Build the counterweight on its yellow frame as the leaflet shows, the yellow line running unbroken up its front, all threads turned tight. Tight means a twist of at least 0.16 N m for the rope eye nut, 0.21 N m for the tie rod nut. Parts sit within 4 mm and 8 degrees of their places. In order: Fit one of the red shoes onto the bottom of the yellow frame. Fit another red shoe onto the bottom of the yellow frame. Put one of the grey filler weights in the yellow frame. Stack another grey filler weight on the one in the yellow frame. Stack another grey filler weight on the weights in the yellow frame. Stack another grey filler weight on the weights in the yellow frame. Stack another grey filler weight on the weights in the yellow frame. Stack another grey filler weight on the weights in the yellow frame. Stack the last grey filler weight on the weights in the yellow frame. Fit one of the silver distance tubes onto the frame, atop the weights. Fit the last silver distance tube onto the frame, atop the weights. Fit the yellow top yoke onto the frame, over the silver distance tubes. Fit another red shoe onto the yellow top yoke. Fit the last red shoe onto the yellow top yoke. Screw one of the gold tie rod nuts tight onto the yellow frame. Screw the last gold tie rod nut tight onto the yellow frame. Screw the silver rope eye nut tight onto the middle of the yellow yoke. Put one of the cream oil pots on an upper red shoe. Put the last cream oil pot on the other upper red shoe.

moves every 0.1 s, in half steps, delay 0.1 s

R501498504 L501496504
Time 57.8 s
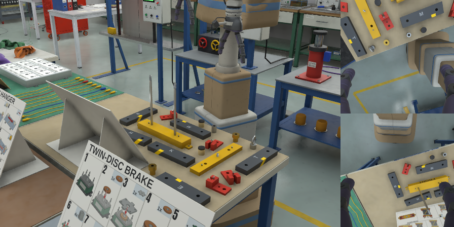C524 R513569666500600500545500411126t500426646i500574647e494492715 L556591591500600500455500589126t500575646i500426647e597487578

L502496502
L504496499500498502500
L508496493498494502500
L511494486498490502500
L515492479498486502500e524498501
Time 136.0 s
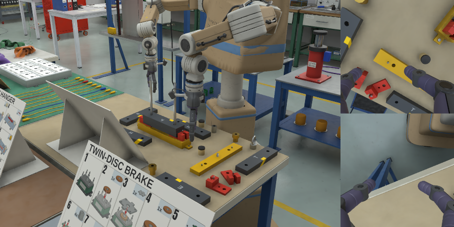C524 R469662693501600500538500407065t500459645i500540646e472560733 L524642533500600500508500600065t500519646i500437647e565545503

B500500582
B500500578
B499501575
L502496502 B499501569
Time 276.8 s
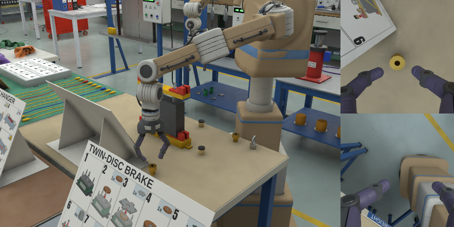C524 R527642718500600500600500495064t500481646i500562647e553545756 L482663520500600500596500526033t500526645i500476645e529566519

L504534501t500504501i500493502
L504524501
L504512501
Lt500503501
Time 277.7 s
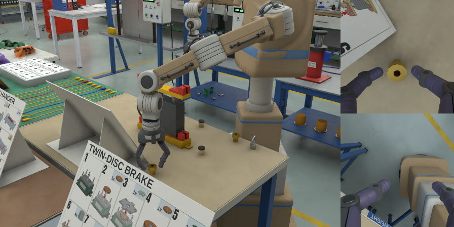C524 R527642718500600500600500495064t500481646i500562647e553545756 L482669520500600500596500526037t500527646i500473646e528570521

Lt500495500i500505500
Lt500495500i500505500
Lt500495500i500505500
Lt500495500i500505500
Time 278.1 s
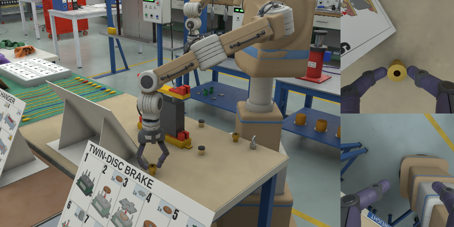C524 R527642718500600500600500495064t500481646i500562647e553545756 L482669520500600500596500526026t500521646i500479647e529570521

Lt500499500i500505500
Lt500497498i500505498
Lt500490496i500514494
Lt500484494i500522491
Lt500484494i500522491
Lt500484494i500522491
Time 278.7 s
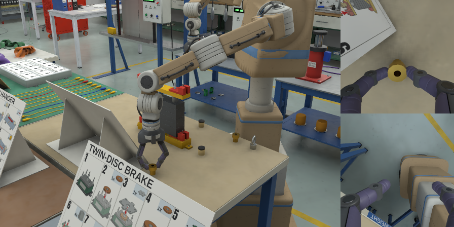C524 R527642718500600500600500495064t500481646i500562647e553545756 L482669520500600500596500526022t500519645i500481646e528570521

hold
Li500523491
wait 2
L502474500
L503450503
L508424512500502500500
L511408523500504500500e505442477
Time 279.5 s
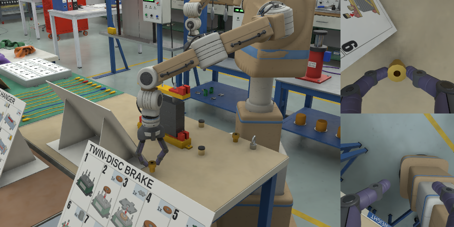C524 R527642718500600500600500495064t500481646i500562647e553545756 L482663521500600500597500526022t500519645i500481646e530564517

L516404540500514500500
L519406553500526498500e501438494
L523406564500538498500e499430506
L525404573500546498500e495420515
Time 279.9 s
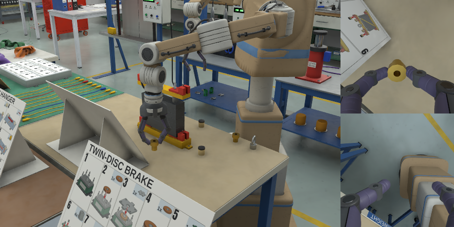C524 R527642718501600500600499495064t500481646i500562647e553545756 L484644530499600500599501513022t500519645i500481646e532550514

L528404580500552498500e493420525
L529406584500556498500e491426533
L529412584500556498500e494428538
L530412586500556498500e494428548
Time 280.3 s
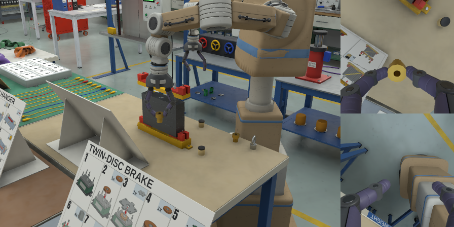C524 R527642718501600500600499495064t500481646i500562647e552545756 L490624546499600500597501475022t500519645i500481646e532534518

L532414589500554498500e496426554
L536418592500552498500e498432559
L536428590500544498500e497444561
L536440588500536498500e501446564
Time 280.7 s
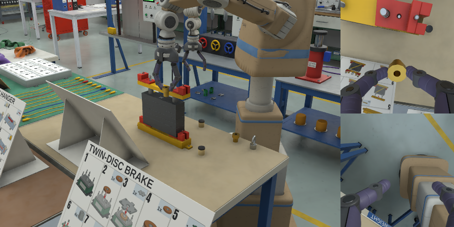C524 R527642718500600500600500495064t500481646i500562647e553545756 L496608565499600499581501441022t500519645i500481646e532520528

L533456577500524498500e500456557
L527474557500512498500
L517496534
L509510514502502498500
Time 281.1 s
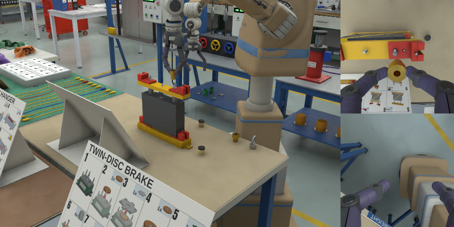C524 R527642718500600500600500495064t500481646i500562647e552545756 L502600579500600499571500430022t500519645i500481646e532514537

L505510503
hold
hold
hold
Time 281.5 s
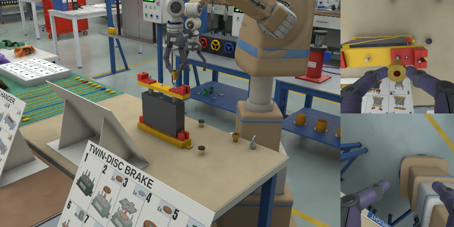C524 R527642718500600500600500495064t500481646i500562647e553545756 L502602580500600500571500429022t500519645i500481646e531515537

hold
hold
L501498494
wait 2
L502498498
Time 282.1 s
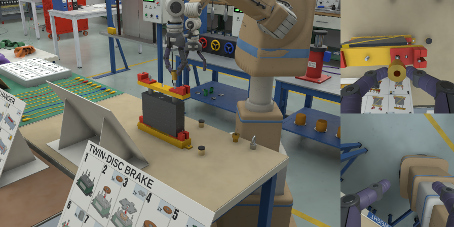C524 R527642718500600500600500495064t500481646i500562647e553545756 L502602580500600500571500430022t500519645i500481646e531515537

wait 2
L502506498
L502514498500500502500
L504516499
L504516499
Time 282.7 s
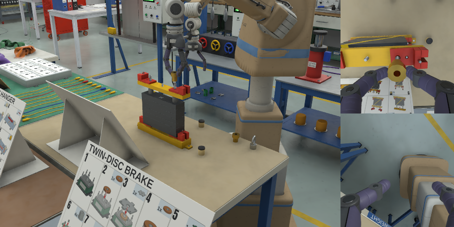C524 R527642718500600500600500495064t500481646i500562647e553545756 L502605580500600499571500430022t500519645i500481646e530517537

L502516498
L503516497
L502516498
L502516498
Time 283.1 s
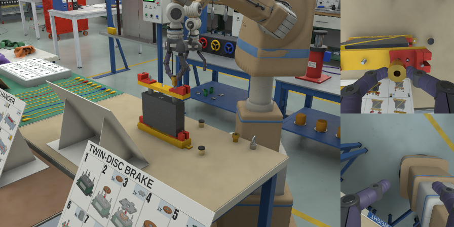C524 R527642718500600500600500495064t500481646i500562647e553545756 L502609580500600499571500430022t500519645i500481646e529519536

L502508498500502500500
L502500498500508502500
L502500498500532502500
L502500498500560500500e503492507
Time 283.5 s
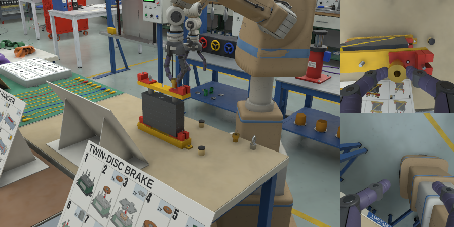C524 R527642718500600500600500495064t500481646i500562647e552545756 L502610580499600499567500426022t500519646i500481646e529519537

L502500498500586500500
L502500498500604500500
L502500498500614500500e504488509
L502500498500618500500
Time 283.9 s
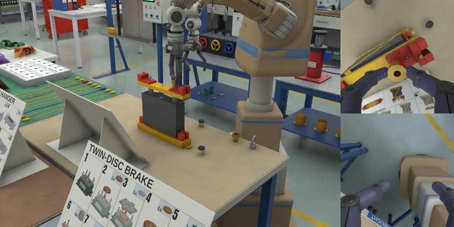C524 R527642718500600500600500495064t500481646i500562647e552545756 L502610580499600500510500401022t500519646i500481646e530517537

L502500498500616500500
L502500498500614500500
L500500498500616500500e497502505
L500500498500616500500
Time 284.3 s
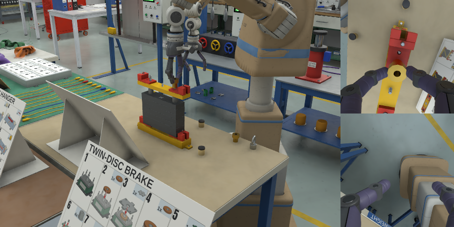C524 R527642718500600500600500495064t500481646i500562647e552545756 L502610580499600501433500425022t500519645i500481646e531515538

L502500498500616500500e496508501
L502500498500614500500
L502500498500616500500e495506503
L502500500500614500500
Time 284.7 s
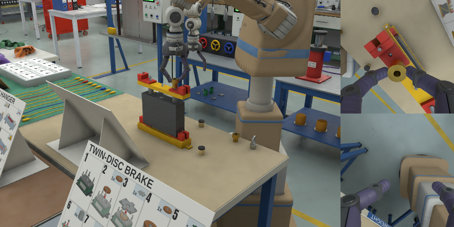C524 R527642718500600500600500495064t500481646i500562647e553545756 L502610580501600501400501500022t500519645i500481646e531516538

L502500500500614500500
L502500500500616500500e497504505
L502500500500616500500
L502500498500616500500
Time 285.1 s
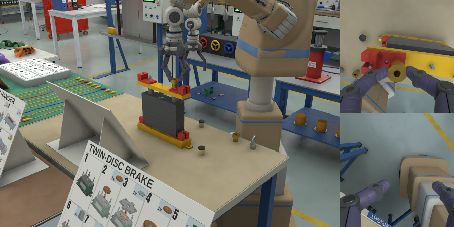C524 R527642718500600500600500495064t500481646i500562647e553545756 L502610580501600500432501573022t500519645i500481646e530515539

L502500498500618500500e495504503
L502500498500614500500
L502500498502614500500
L504500499500614500500e495506503
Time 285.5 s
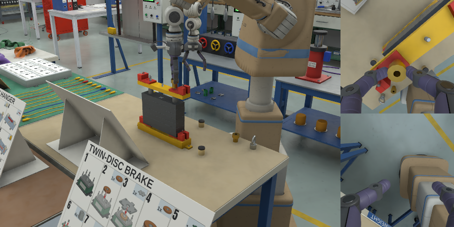C524 R527642718500600500600500495064t500481646i500562647e552545756 L502610580501600499509501600022t500519645i500481646e531515540

L504500499500612500500
L502500498500614500500
L504500499500616500500
L504500499500610500500
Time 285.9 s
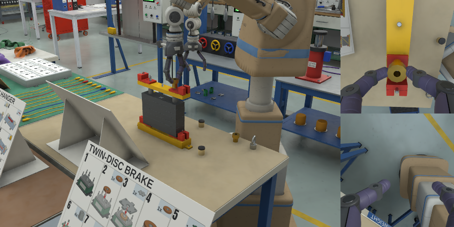C524 R527642718500600500600500495064t500481646i500562647e552545756 L502610580500600499579500561022t500519645i500481646e531514540

L502500498500570500500
L502500498
hold
hold
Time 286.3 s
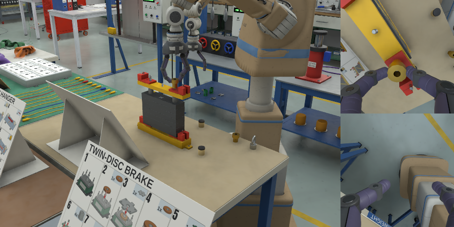C524 R527642718500600500600500495064t500481646i500562647e552545756 L502610580500600499597500524022t500519645i500481646e531513541

L502500498502500500500t500492497i500512496
L503500497502502500500t500499500i500501500
Lt500502500i500498500
L502500498500498500500t500504500i500496500
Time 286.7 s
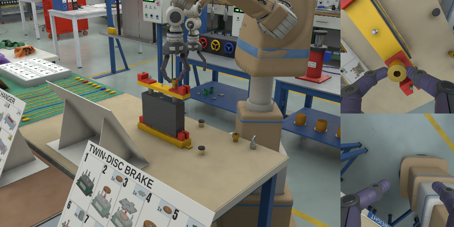C524 R527642718500600500600500495064t500481646i500562647e553545756 L502611580500600500597500523025t500521646i500479646e531513540

L502498498500472500500
L502496498500442500500
L503498497500412500500t500502500e495508497
L503498497502390500500i500499500
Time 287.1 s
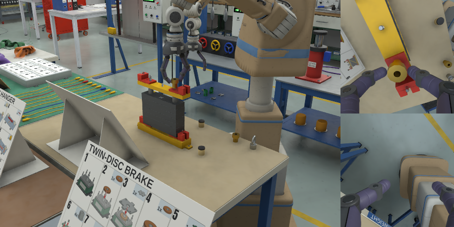C524 R527642718500600500600500495064t500481646i500562647e553545756 L502611580500600499581500558031t500524646i500476646e531514540

L502498498502382500500
L502498498500380500500
L502498498500382500500i500499500
L502498498500380500500e494512499
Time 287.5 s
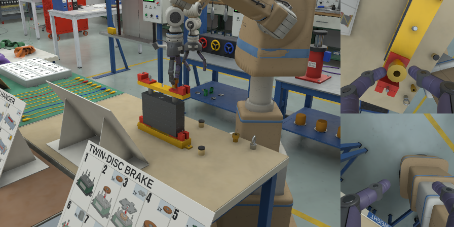C524 R527642718500600500600500495064t500481646i500562647e553545756 L502611580500600500510500600033t500525646i500476646e529518537

L503498497500378500500
L502498498500378500500
L502498498500380500500
L502498498500378500500
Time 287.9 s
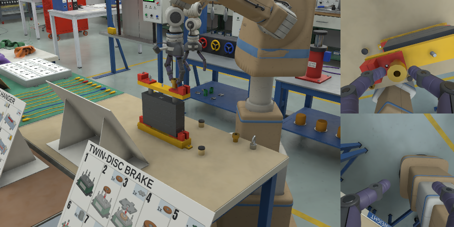C524 R527642718500600500600500495064t500481646i500562647e553545756 L502611580500600500429500570033t500525646i500475646e528521536

L502498498500380500500
L504498499500380500500e495506503
L504498499498380500500e500494508
L504498499500380500500
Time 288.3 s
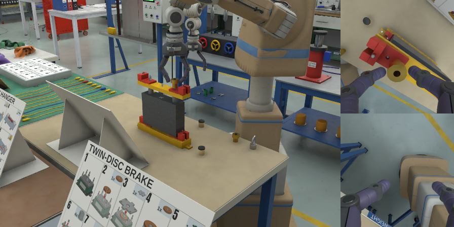C524 R527642718500600500600500495064t500481646i500562647e553545756 L502611580500600500400500491033t500525646i500475646e528522536

L502498498500378500500e497504503
L503498497500378500500e501494506
L502498498500380500500
L504498499500382500500e496508501
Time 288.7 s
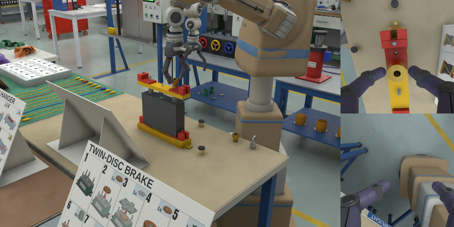C524 R527642718500600500600500495064t500481646i500562647e553545756 L502611580500600500443500418033t500525646i500475646e528522536

L502498498500378500500e499498504
L502498498500380500500
L502498498500382500500e498502502
L502498498500380500500e502496502
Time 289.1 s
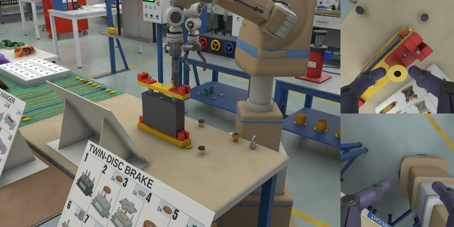C524 R527642718500600500600500495064t500481646i500562647e553545756 L502611580500600499527499404033t500525646i500475646e527522536

L502496498500378502500
L502498498500380502500
R502496498 L502498498502378500500e498502500
L502498498502388500500
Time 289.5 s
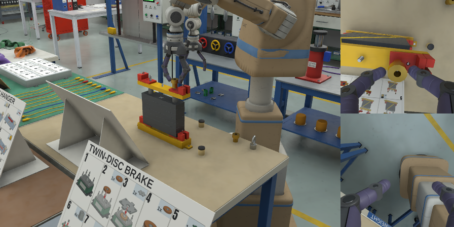C524 R527642718500600500600500495064t500481646i500562647e553545756 L502611580500600500592500460033t500525646i500475646e527523536

L502498498500428500500e500498502
hold
hold
hold
